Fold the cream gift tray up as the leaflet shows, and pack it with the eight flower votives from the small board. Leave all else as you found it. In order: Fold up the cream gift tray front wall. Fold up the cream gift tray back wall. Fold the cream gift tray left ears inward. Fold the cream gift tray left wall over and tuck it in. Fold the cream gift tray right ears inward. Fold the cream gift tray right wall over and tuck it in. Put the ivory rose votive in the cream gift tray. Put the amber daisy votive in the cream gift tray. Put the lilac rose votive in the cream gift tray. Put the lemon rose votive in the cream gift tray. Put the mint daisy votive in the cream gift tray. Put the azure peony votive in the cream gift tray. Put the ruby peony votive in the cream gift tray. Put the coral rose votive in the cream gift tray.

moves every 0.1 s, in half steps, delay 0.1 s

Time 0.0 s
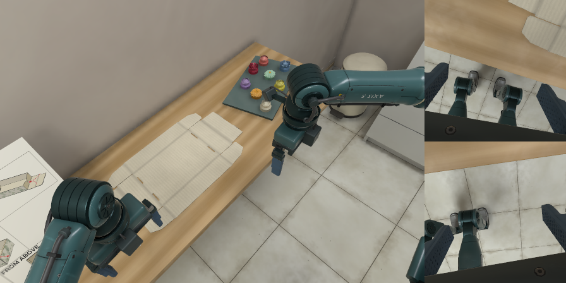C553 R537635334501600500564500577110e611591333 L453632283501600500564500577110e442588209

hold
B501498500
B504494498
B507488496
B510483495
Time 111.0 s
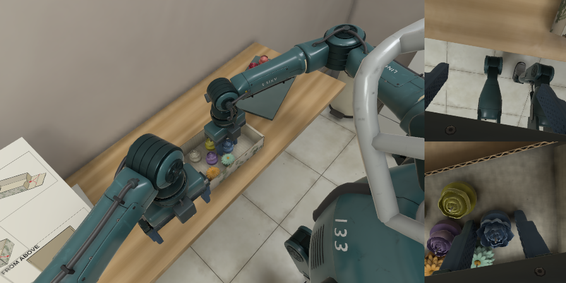C553 R499662360501600500576499566046e570596383 L476627295500600500575500566110e441583230

hold
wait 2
R500464500
R500432500
R501426501e507458501
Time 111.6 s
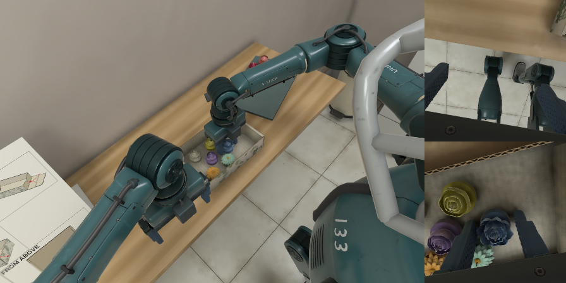C553 R499656360501600500576499565046e570593383 L476627295500600499575500566110e441583230

R506438508500500500507
R515454531500506500500
R529472556500514500500
R545482589500522500500
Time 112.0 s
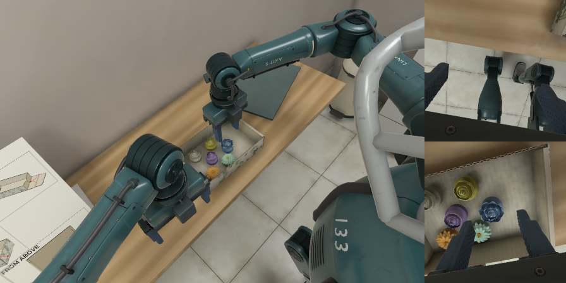C553 R502644364501600501578499563053e576587384 L476627295500600500575500566110e441583230

R558486612500528500500
R562490622500532500500
R562494622500532500500
R559498614500530500500
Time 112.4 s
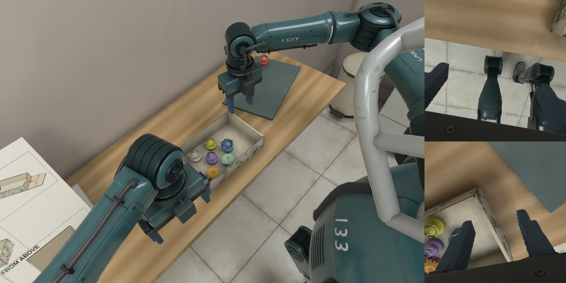C553 R514641389500600500589500545053e590588388 L476627295500600500575500566110e441583230

R556502605500528500500e540498502
R554504603500526500500
R551508603501526499500
R552514601501526499500
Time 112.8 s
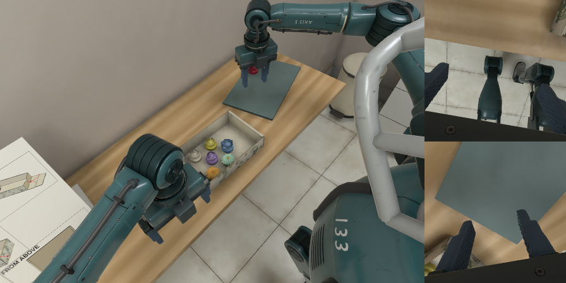C553 R526642413500600499597500525053e597588388 L476627295500600500575500566110e441583230

R549514596503524500500
R532510559501516501500
R510504518
hold
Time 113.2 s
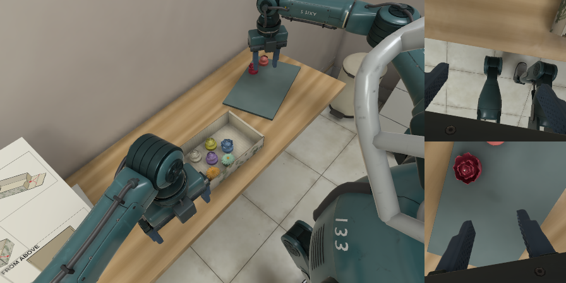C553 R534644429500600500599500510053e597590388 L476627295500600499575500566110e441583230

hold
B501500500
B509497500
B523492500
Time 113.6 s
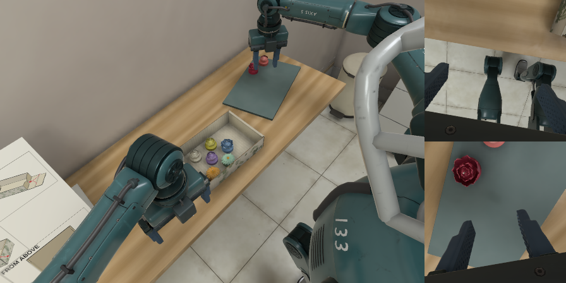C553 R534644429500600500599500511053e597590389 L476627295500600500575500566110e440583231

B535489500
B537488500
B528491500
B513496500
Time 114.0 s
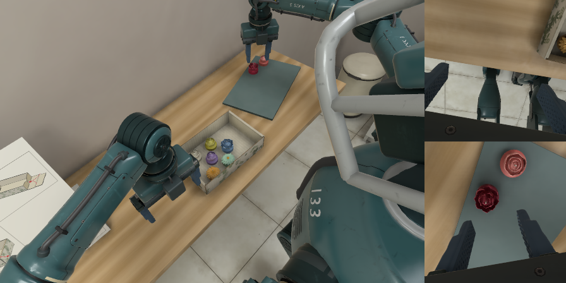C553 R527645443500600500599500511053e590590403 L469628309500600499575500566110e433583244

hold
hold
hold
hold
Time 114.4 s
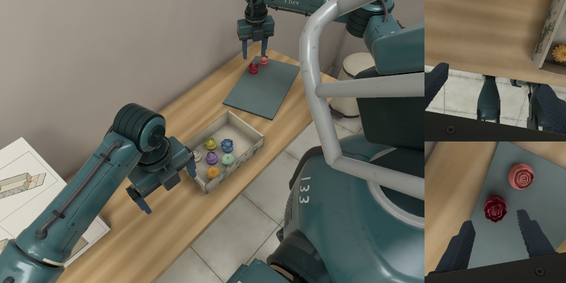C553 R526644443500600500599500511053e590590403 L469627310500600500575500566110e433583245

hold
hold
R500520500
R500542500
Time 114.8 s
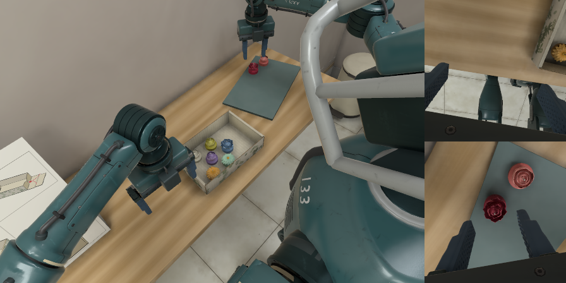C553 R526646444500600500599500511053e590590403 L469627310500600500575500566110e433583245

R500564500
R500572500500500500496
R500550500
R500522500500500500496
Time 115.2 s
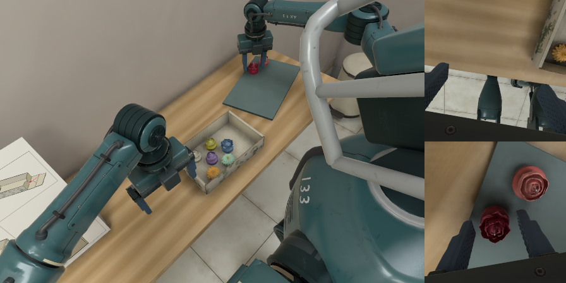C553 R526659443500600500599500511049e589596403 L469627310500600499575500566110e433583245

R500504500500500500496
hold
R500500500500500500496
hold
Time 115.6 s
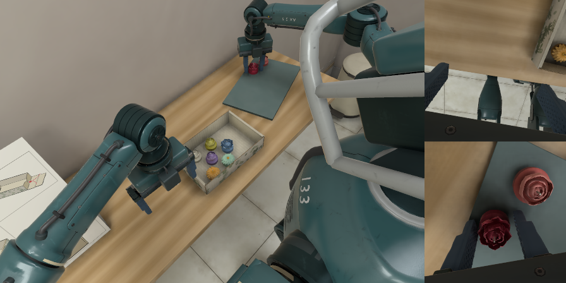C553 R526660443500600500599500511041e589596403 L469627310500600500575500566110e433583245

R500500500500500500496
hold
R500500500500500500496
hold
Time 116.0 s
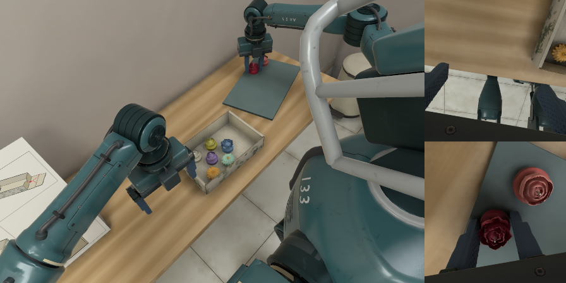C553 R526660443500600500599500511035e589596403 L469627310500600499575500566110e433583245

R500500500500500500496
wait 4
R501500501
hold
hold
hold
R501476499
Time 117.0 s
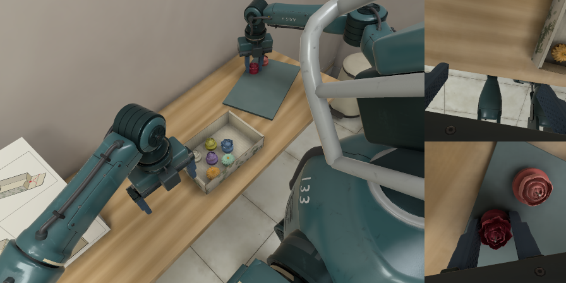C553 R526660444500600500599500511035e589596403 L469627310500600499575500566110e433583245

R500450497
R497436494
R494440486500498500500
R485454463500494500500
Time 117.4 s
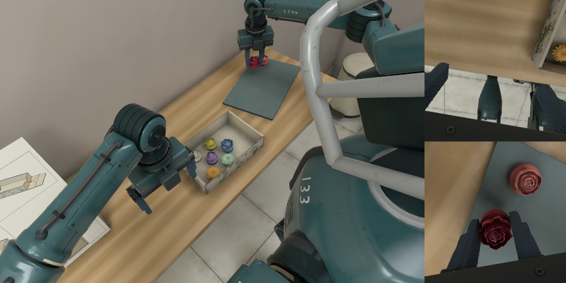C553 R526649443500600500599500511035e590592403 L469627310500600500575500566110e433583245

R475470439500486500500
R462480410500478500500
R452484386500472500500
R450488376500468500500e487486499
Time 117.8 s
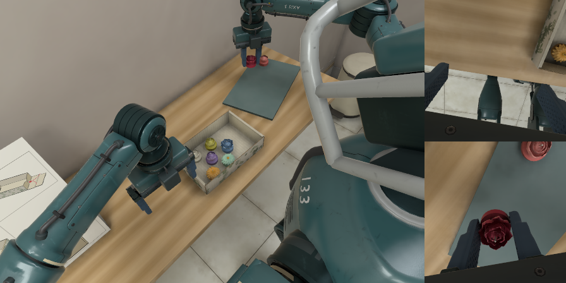C553 R520643427500600501597500523035e591589403 L469627310500600499575500566110e433583245

R450494376499468499500
R452498383497470500500
R453502390497472500500
R456506393500472500500
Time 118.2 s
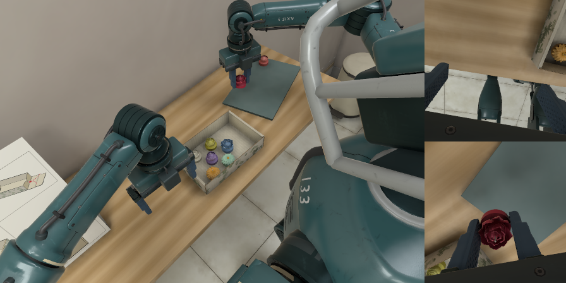C553 R509641401500600500589500545035e583588403 L468627310500600499575500566110e433583245

R458510394500474500500
R458514394499474501500
R461516403499476501500
R477512441500484500500e462500491
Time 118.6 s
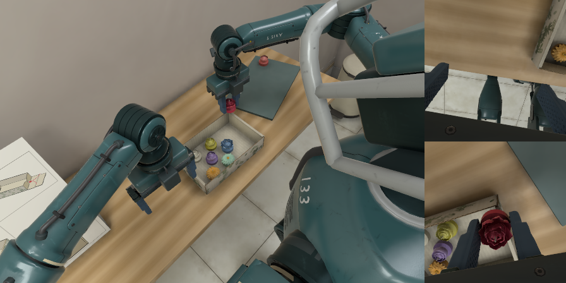C553 R500644377500600500578500563035e571589400 L469627310500600499575500566110e433583245

R491504480e487492496
Re500498500
hold
hold
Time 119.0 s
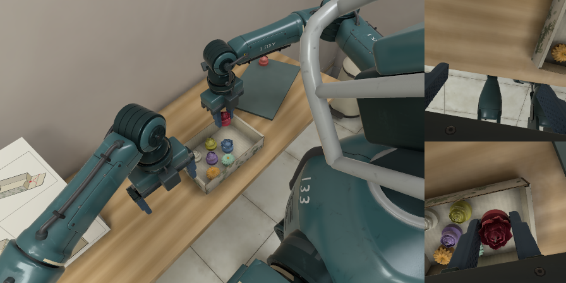C553 R498645372500600500575500566035e569588400 L469627310500600499575500566110e433583245

hold
hold
R500532500
R500562500
R500566500
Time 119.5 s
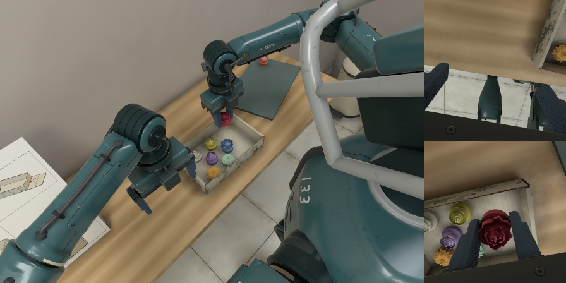C553 R499650372500600500575500566035e568592400 L469627310500600500575500566110e433583245

R500554500
R500540500
R501528501500500500510
R500514500500500500509
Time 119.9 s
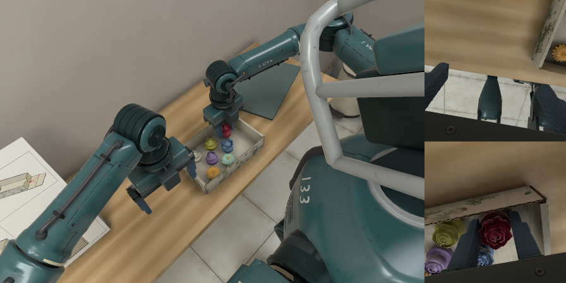C553 R499660372500600500575500566035e568596400 L469627310500600500575500566110e433583245

R500504500
hold
hold
hold
R500466500
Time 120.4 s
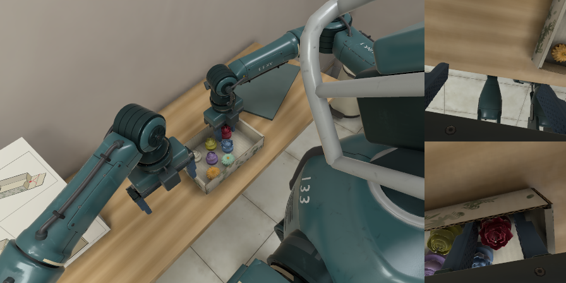C553 R499661372500600500575500566044e568597400 L469627310500600500575500566110e433583245

R500432500
R501424501
R504438510500500500509e510464501
R516456532500502500500
